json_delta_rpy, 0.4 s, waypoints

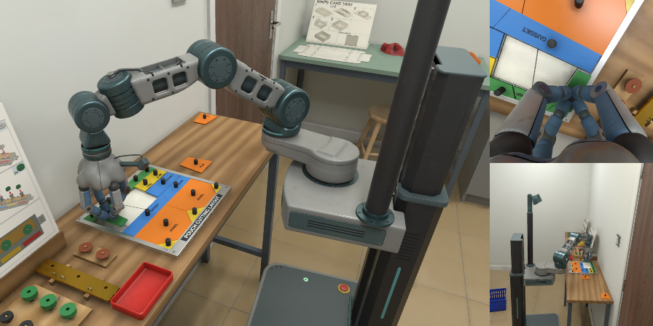R 556 329 47, -1 0 -100, 44 90 -1, 6, tips 0 -12 157, 12 0 157, 0 14 157, -13 0 157. Base. Camera 66 929 634, 22 -82 -53, -96 -27 3

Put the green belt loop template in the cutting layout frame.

{"arm": {"position": {"x": 0.7, "y": 1.0, "z": -8.4}, "rotation": {"roll": 0.3, "pitch": -0.3, "yaw": -0.1}, "grip": 0.00, "thumb": {"thumb_x": 0.0, "thumb_y": 14.0, "thumb_z": -8.1}, "index": {"index_x": -22.1, "index_y": 0.0, "index_z": -13.6}, "middle": {"middle_x": 0.0, "middle_y": -21.0, "middle_z": -12.1}, "ring": {"ring_x": 22.2, "ring_y": 0.0, "ring_z": -13.5}}, "base": {"forward": 0.1, "left": 0.0, "turn_left": 0.0}}
